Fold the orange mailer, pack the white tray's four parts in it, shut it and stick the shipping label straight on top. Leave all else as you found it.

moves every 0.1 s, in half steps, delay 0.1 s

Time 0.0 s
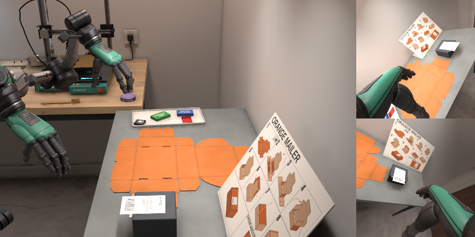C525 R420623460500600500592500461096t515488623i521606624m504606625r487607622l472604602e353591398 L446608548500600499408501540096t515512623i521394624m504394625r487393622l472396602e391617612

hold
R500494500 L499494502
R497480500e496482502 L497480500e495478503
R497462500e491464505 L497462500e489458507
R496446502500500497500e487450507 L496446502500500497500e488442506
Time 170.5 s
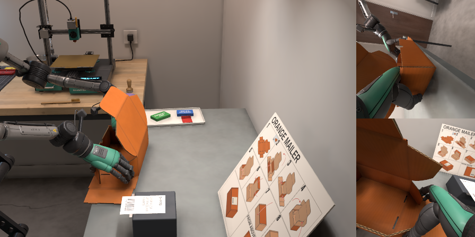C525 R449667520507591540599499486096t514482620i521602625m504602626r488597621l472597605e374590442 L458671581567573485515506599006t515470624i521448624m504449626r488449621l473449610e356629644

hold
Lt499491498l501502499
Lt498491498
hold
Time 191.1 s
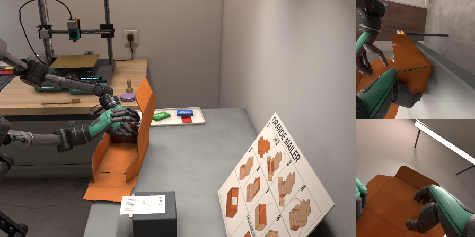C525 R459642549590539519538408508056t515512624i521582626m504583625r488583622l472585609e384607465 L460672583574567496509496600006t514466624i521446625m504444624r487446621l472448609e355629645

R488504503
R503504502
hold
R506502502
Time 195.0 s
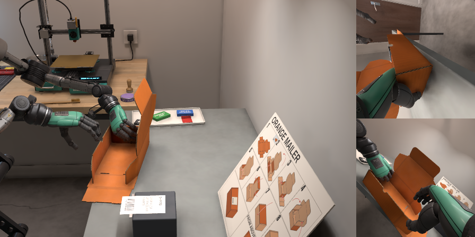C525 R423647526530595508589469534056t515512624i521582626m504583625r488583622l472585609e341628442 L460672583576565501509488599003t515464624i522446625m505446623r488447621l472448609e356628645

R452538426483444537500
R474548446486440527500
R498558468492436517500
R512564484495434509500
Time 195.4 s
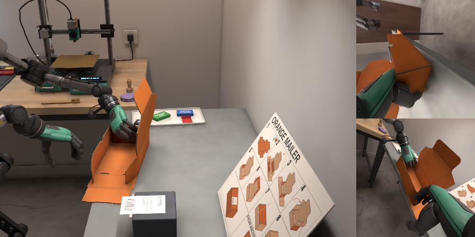C525 R413656513505600503572494569056t515512624i521582626m504583625r488583622l472585609e339612430 L460672583576565501509488599003t515464624i522446625m505446623r488447621l472448609e356628645

R529566495499434504500
R542562502500436500500
R561544507501452498500
R580524512500472500500
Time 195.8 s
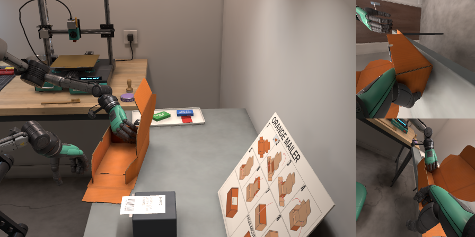C525 R417667512501600503539497592056t515512624i521582626m504583625r488583622l472585609e345617435 L460672583576565501509488599003t515464624i522446625m505446623r488447621l472448609e356628645

R589508520
R588502527
R580502541498500499500
R566502558498498499500
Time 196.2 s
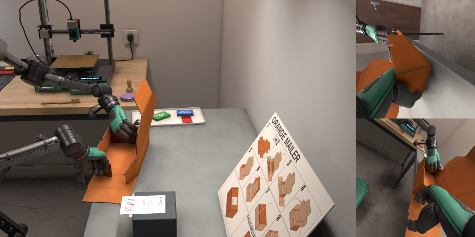C525 R435670516501600504527496596055t515512624i521582626m504582625r488582622l472585609e362624450 L460672583576565501509488599003t515464624i522446625m505446623r488448621l472448609e355628645

R542504572496496502500
R517502578495492506500
R497502572496490512500i500501500
R481504559500488516500
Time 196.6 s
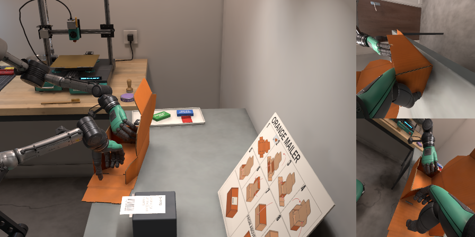C525 R441670530498600501523499597055t515512624i521581626m504583625r488582622l472585609e371625462 L460672583576565501509488599003t515464624i522446625m505446623r488448621l472448609e355628645

R482504539503492512500
Ri500501500
R500502503500500503500
hold
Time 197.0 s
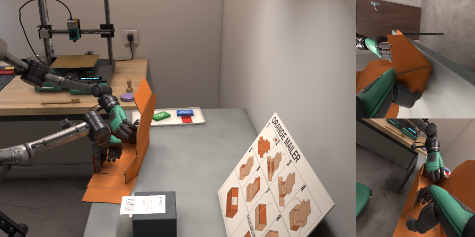C525 R438670537490600502518500598056t515512624i521582626m504583625r488582622l472585609e373625465 L460672583576565501509488599003t515464624i522446625m505446623r488448621l472448609e355628645

Ri500501499
hold
R514500476499504492500i501501500
R529496441497512482500
R527494402498520483500
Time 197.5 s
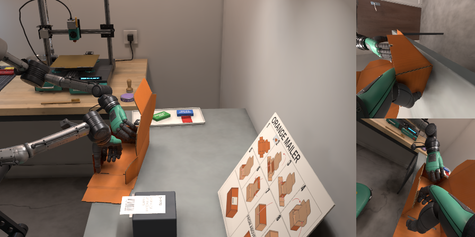C525 R440670534494600502520500598056t515512624i521583625m504583625r488582622l472585609e371625462 L460672583576565500509488599003t515464624i522446625m505446623r488448621l472448609e356628645

R516494377503526490500
R521494368507536495500i500499500
R540492373508546496500
R574494401508548496500i499499500
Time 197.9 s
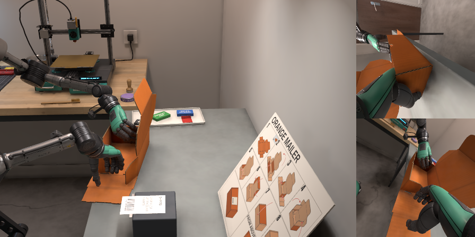C525 R443668513502600504537496593056t515512624i522583625m504583625r488582622l472585609e362623450 L460672583576565501509488599003t515464624i522446625m505446623r488448621l472448609e355628645

R606500434505540497500
R615510487504528498500
R603514534502516497500 L499530502
R549516560
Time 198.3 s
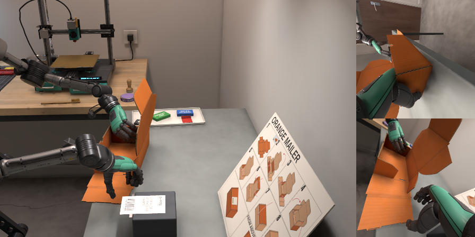C525 R464668499505600508562490578056t515512624i521582625m504583625r488582622l472585609e369622456 L460672583576565501509488599003t515464624i522446625m505446623r488448621l472448609e355628645

R487510561498496499500e496508505
R442506553497488500500e473510476
R427502549495480503500
R438502558493464505500
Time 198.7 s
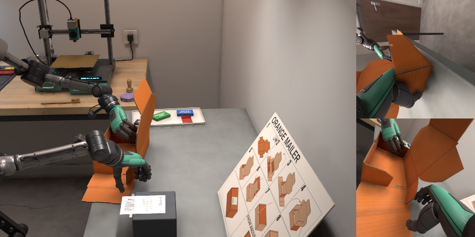C525 R460669510506600507559490580056t515512624i521582625m504583625r488582622l472585609e367624455 L460672583576565501509488599003t515464624i522446625m505446623r488448621l472448609e356629645

R458504572493448505500
R482502580495440503500i501500500
R503502579493442502500
R518500573493454502500
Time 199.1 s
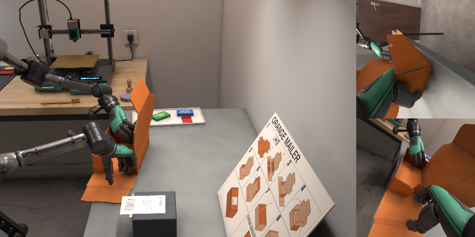C525 R451670523502600504529495596056t515512624i521582625m504582625r488582622l472584609e374623463 L460672583576565500509488599003t515465624i522446625m505446623r488448620l472448609e355628645

R525500568493470502500
R521500547495484503500
hold
Rl499501500
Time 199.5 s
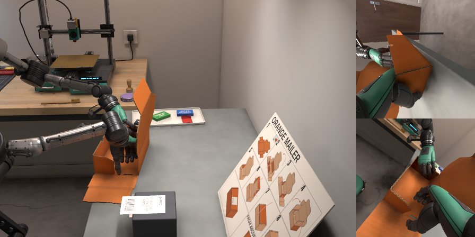C525 R454670535500600500510500600056t515512624i521582625m504583625r488582622l474584609e381620474 L460672583576565501509488599003t515465624i522446625m505447623r488448620l472448609e356629645

R506502499500500500500
Rl498501500
R506502499l498501500
R501502473500510500500
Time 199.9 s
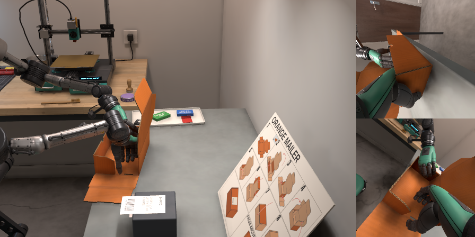C525 R454670535500600500509500600056t515512624i521582625m504583625r488582622l474585609e381620474 L460672583576565501509488599003t515465624i522446625m505447623r488448620l472448609e355629645

R497500433503522500500l497501500
R490496397506540499500
R478490383507554498500
R458488408508564493500
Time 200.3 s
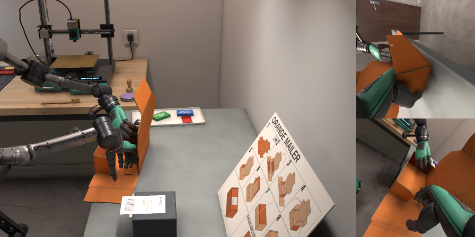C525 R453669520502600502528497596056t515512624i521582625m504583625r488582622l471586609e375622464 L461672583576565501509488599003t515465624i522446625m505447623r488448620l472448609e356629645

R439490451509570489500l501499500
R426494484510574487500
R422494499511574486500
R421494503512574484500
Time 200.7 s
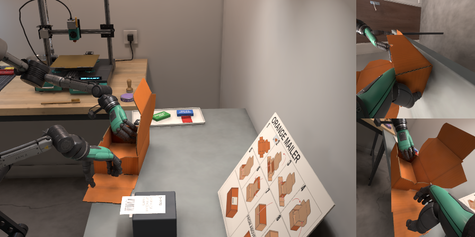C525 R440666510512599505570487570056t515512624i521582625m504583625r488582622l472585609e353623443 L460672583576565501509488599003t515465624i522446625m505447623r488448620l472448609e355629645

R422494504512574484500
R425498501514574483500
R430506501512574479500
R443526498508566471500
